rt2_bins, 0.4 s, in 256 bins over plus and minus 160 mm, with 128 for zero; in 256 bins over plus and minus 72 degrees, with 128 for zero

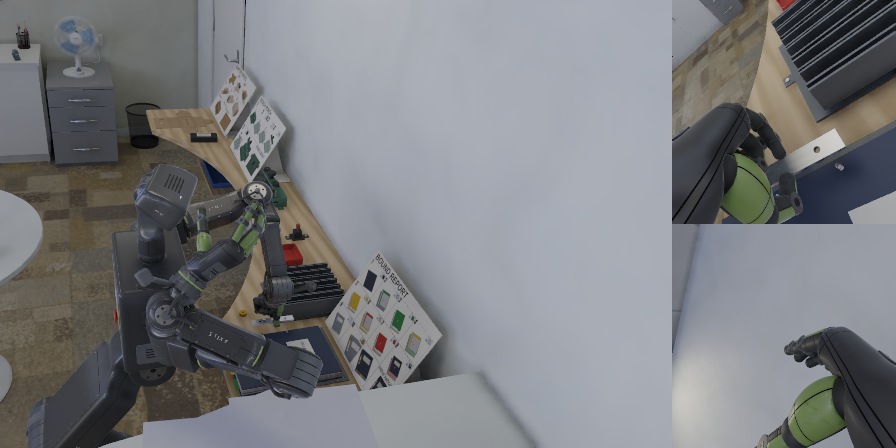R 140 -298 1511, 32 76 56, 75 -56 34, 96, tips 15 -12 123, 21 106 124, 4 106 125, -13 107 122, -28 104 102. L 376 113 870, 4 -3 -100, 5 -100 3, 7, tips 18 -31 107, 18 -62 108, 6 -45 64, -10 -41 58, -22 -41 52. Base. Camera -91 -1352 2117, 35 80 -50, 93 -34 10

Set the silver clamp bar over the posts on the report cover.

0 128 128 128 128 128 128 0 128 128 128 128 128 128 128 128 128 128 128 128 128 128 128 131 120 110 126 127 129 255 128 128 128 128 128 128 128 128 128 128 128 128 128 128 128 128 128 128
